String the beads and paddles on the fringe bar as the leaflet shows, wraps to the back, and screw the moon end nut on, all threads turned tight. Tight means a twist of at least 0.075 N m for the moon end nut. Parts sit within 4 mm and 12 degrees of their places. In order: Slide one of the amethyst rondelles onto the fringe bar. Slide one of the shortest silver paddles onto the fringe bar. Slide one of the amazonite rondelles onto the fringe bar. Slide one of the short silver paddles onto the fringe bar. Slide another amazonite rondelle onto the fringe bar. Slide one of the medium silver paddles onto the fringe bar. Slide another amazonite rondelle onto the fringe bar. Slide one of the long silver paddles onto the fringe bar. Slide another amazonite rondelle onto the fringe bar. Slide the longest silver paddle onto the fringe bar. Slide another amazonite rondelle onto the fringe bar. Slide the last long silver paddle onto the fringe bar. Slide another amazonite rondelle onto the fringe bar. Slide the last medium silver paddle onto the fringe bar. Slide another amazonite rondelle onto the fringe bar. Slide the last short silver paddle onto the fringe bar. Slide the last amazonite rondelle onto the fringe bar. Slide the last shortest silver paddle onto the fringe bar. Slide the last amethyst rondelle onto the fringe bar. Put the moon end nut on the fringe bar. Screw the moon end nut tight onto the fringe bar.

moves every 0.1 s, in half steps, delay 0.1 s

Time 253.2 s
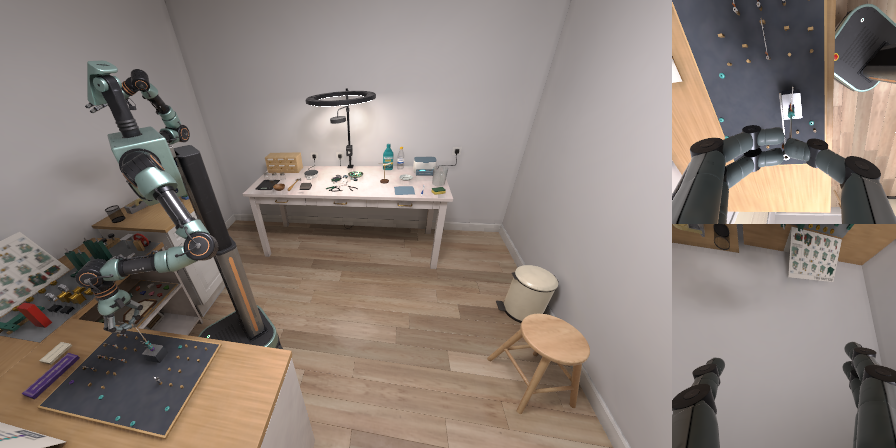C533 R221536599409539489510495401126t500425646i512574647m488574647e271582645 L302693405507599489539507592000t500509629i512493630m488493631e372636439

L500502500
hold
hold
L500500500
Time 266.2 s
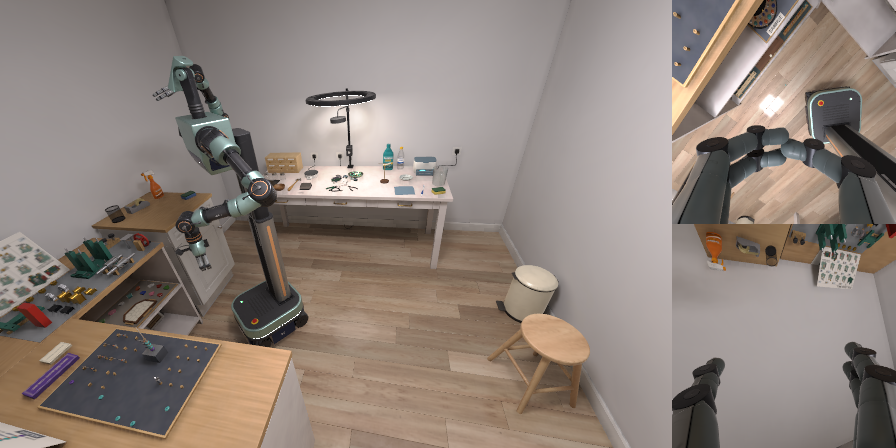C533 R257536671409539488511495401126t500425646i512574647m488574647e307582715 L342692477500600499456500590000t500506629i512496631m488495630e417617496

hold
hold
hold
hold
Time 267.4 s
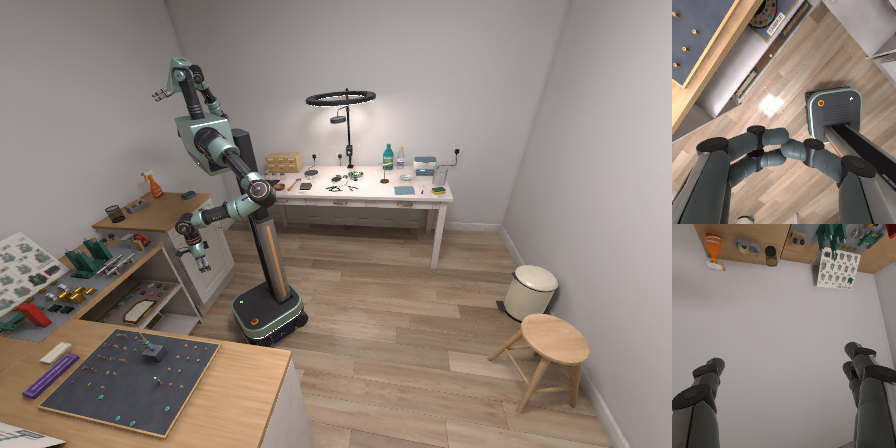C533 R257538670409539488510495401126t500425646i512574647m488574647e307584715 L342693476500600500456500590000t500506629i512496631m488495630e417618496

R497532499e502532499 L497532499e499532498
R499540498e502540499 L498540501e500540500
R500546500e496546501 L500546500e499550504
R501550502e484548502 L500550500e498556511
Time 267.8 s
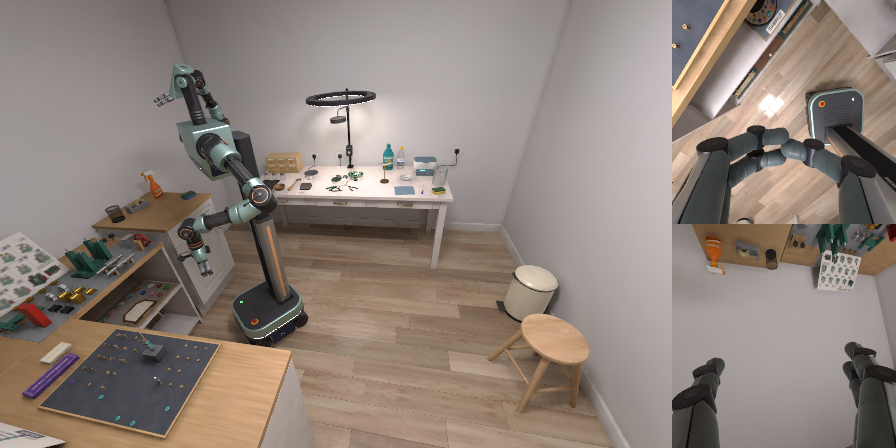C533 R256545669409539488510495401126t500425646i512574647m488574647e307591715 L342700476500600500456500590000t500506629i512496631m488495630e417625496

R498554501e478550504 L500552500e497560514
R498546501e492546501 L498546501e499550504
R498540501e504540499 L498540501e499542498
R500538500e506540500 L500540500e501540497
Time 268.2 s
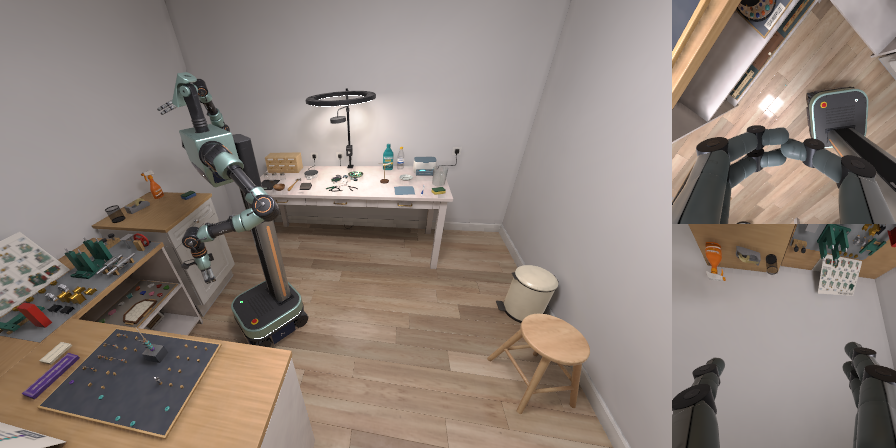C533 R256555670409539488510495401126t500425646i512574647m488574647e304601716 L342711476500600500456500590000t500506629i512496631m488495630e416636498

R500540500e500542500 L500540500e499542498
R500544500e500544500 L500542500e500544500
R500544500e500544500 L498542501e500544500
R498542501e502542499 L500542500e500542500
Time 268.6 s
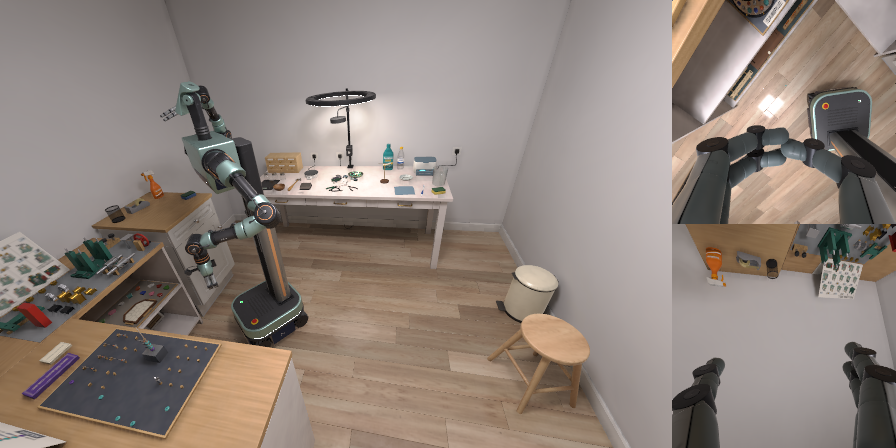C533 R257563670409539488510495401126t500425646i512574647m488574647e304609716 L342718476500600500456500590000t500506629i512496631m488495630e416645498

R498542501e498544501 L500544500e500544500
R500542500e502544499 L500542500e501542497
R500544500e498544501 L500544500e500544500
R500542500e500542500 L500542500e500542500
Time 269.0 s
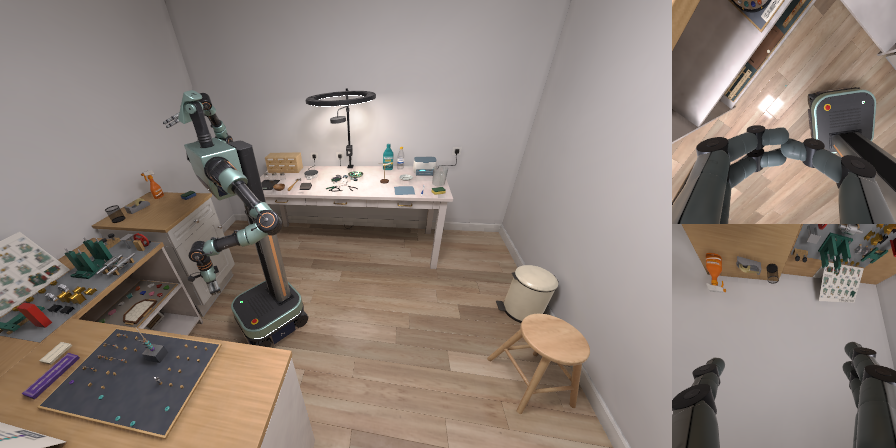C533 R256573670409539488510495401126t500425646i512574647m488574647e304619716 L342729476500600500456500590000t500506629i512496631m488495630e416654498

R500542500e502542499 L500542500e500544500
R498540501e504540499 L498538501e499540498
R498544501e498544501 L500542500e500544500
R500546500e496548499 L500546500e499548503
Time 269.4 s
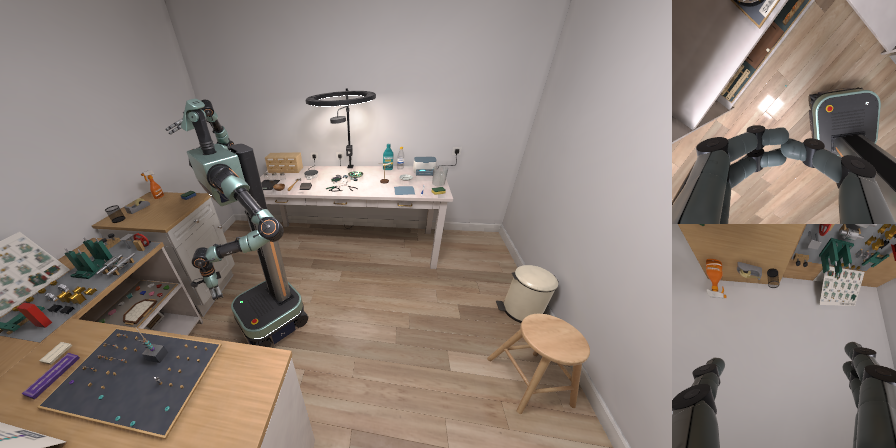C533 R257582670409539488510495401126t500425646i512574647m488574647e304627716 L342737476500600500456500590000t500506629i512496631m488495630e416663498

R500540500e504542499 L500540500e500540500
R500536500e506538500 L500536500e501538497
R500538500e502540499 L500538500e501538497
R500542500e496544499 L500544500e499546503
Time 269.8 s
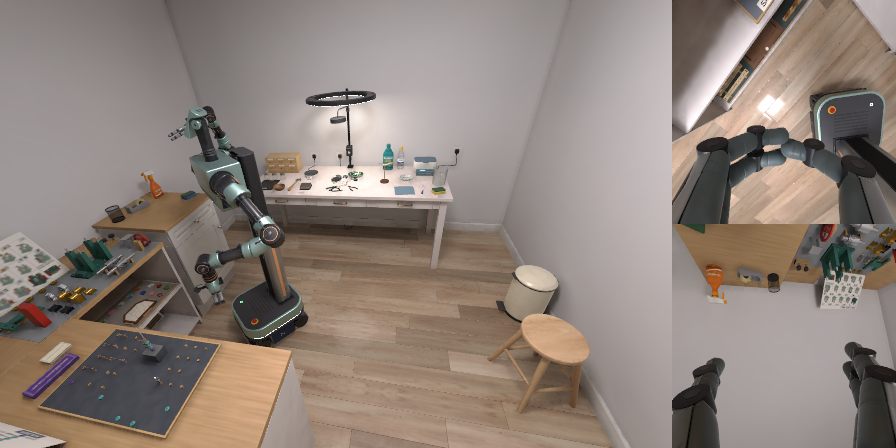C533 R257591670409539488510495401126t500425646i512574647m488574647e305636716 L342746476500600500456500590000t500506629i512496631m488495630e416671497

R498542501e498542501 L500542500e500544500
R498542501e500542500 L498540501e499542498
R500542500e502542499 L498542501e499542498
R500544500e500544500 L500544500e500544500
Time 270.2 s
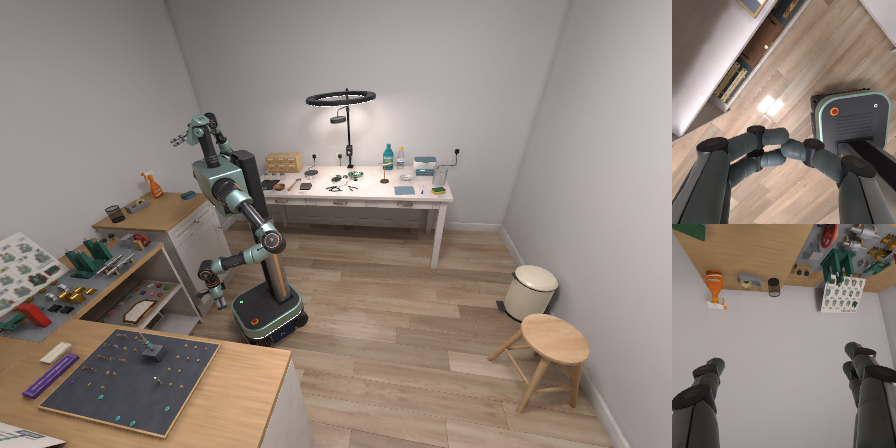C533 R256598670409539488510495401126t500425646i512574647m488574647e304645716 L342754476500600500456500590000t500506629i512496631m488495630e416680498

R500542500e502542499 L500542500e499542498
R500542500e500544500 L500542500e500544500
R498540501e502540499 L500538500e499540498
R498544501e500544500 L500542500e500544500
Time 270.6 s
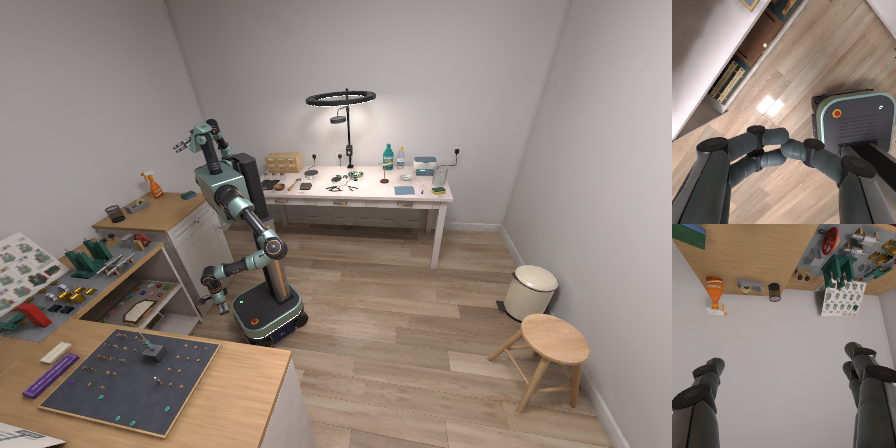C533 R257608670409539488510495401126t500425646i512574647m488574647e305654716 L342764477500600500456500590000t500506629i512496631m488495630e416689498

R498546501e498546501 L500546500e500546500
R500546500e500546500 L500546500e500546500
R500542500e504544499 L500542500e500542500
R500538500e508538499 L500538500e501538496
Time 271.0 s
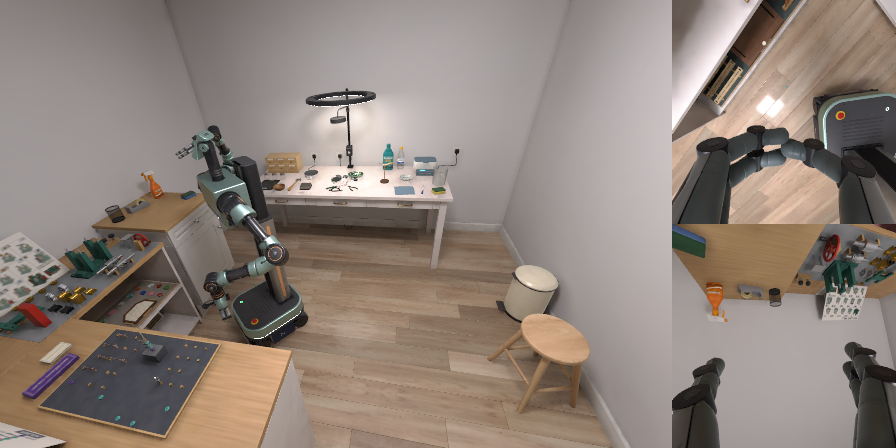C533 R256618670409539488510495401126t500425646i512574647m488574647e304664716 L342774476500600500456500590000t500506629i512496631m488495630e416699497

R500534500e518536498 L500534500e502530489
R500524500e520528497 L500524500e502520487
R500518500e510520498 L500518500e500516494
R500510500e500510500 L500510500e500510500
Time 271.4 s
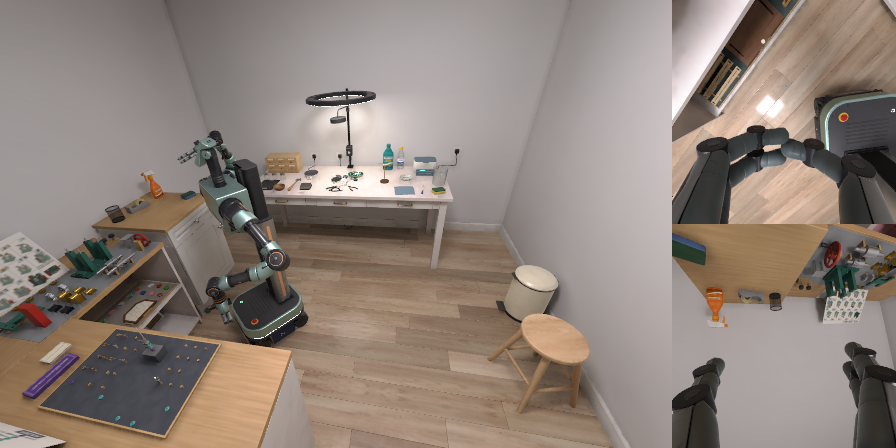C533 R257625670409539488510495401126t500425646i512574647m488574647e307671715 L342781477500600500456500590000t500506629i512496631m488495630e417705496

hold
hold
hold
hold
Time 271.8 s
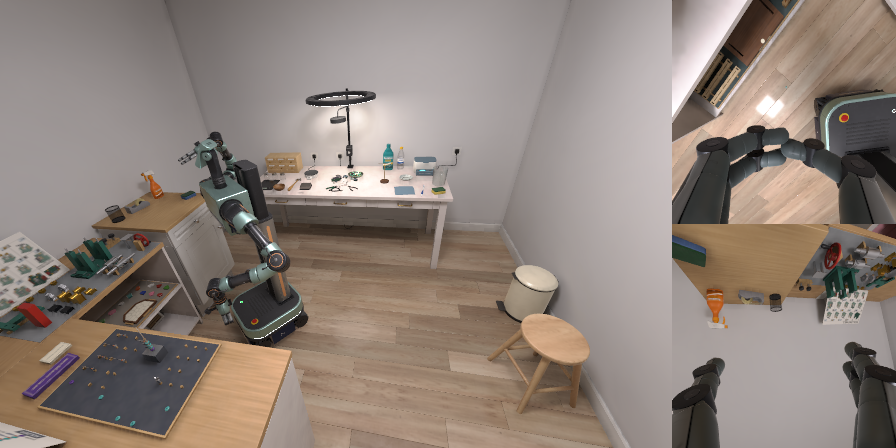C533 R257626670409539488510495401126t500425646i512574647m488574647e307672715 L342782477500600500456500590000t500506629i512496631m488495630e417706496

R499504498 L500502500
R498508501e498510501 L500508500e500510500
R498516501e502516499 L499516498e499518498
R498524501e504524499 L499524498e499524498
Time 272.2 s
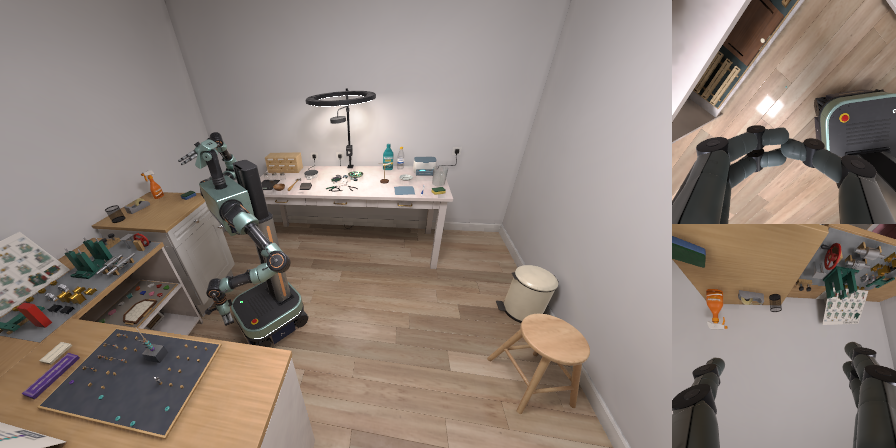C533 R257627670409539488510495401126t500425646i512574647m488574647e307673715 L342783477500600500456500590000t500506629i512496631m488495630e417707496

R500530500e502530499 L500530500e500530500
R500538500e500538500 L500538500e500538500
R500544500e498544501 L498542501e499546503
R500550500e488548502 L498548501e498554507
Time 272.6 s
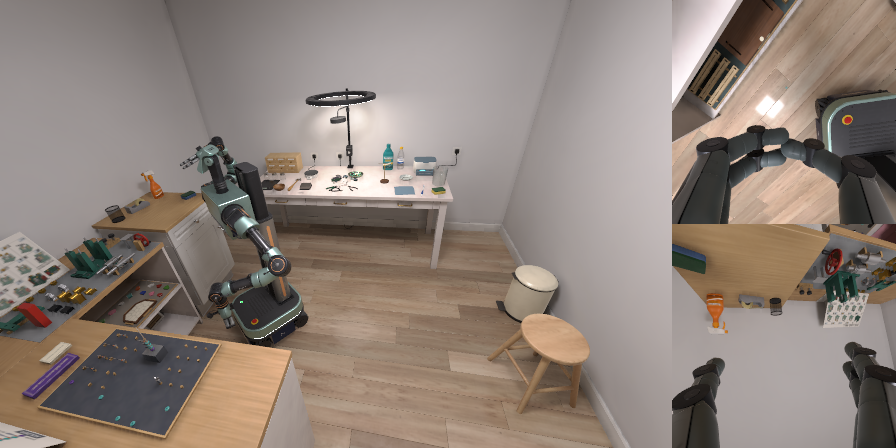C533 R257635670409539488510495401126t500425646i512574647m488574647e307679715 L342790476500600500456500590000t500506629i512496631m488495630e417713496

R498552501e482550502 L500552500e498558513
R498550501e485548501 L500550500e499556509
R498542501e498544501 L500542500e501544502
R500544500e498544501 L500544500e501544502
